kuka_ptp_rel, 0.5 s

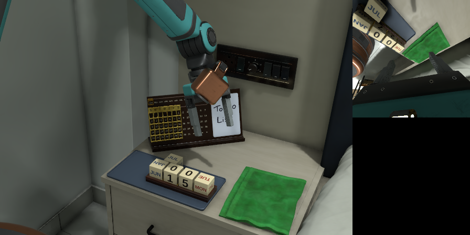R joints 32 19 115 -30 54 120, 567 -419 168, -27 -31 -91, 74 -67 1, 90. Camera -389 -588 706, 85 24 -47, 28 -96 1

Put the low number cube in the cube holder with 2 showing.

END
